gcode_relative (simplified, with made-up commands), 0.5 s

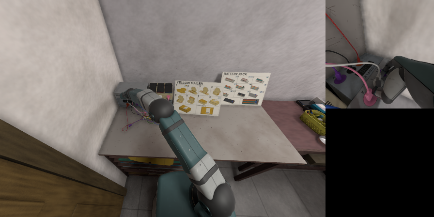R 710 490 149, 77 -10 -62, 4 99 -12, 4, tips 18 34 106, 18 61 108, 7 45 64. Base. Camera 19 177 757, 68 3 -74, 4 -100 0

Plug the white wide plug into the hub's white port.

G91 G1 X8.7 Y-1.0 Z-1.8 A-0.2 B0.0 C-0.5 S0.0
M100 (thumb) 0.9 3.0 -2.5
M100 (index) 1.0 -3.0 -2.5
M100 (middle) 0.0 0.0 -0.9
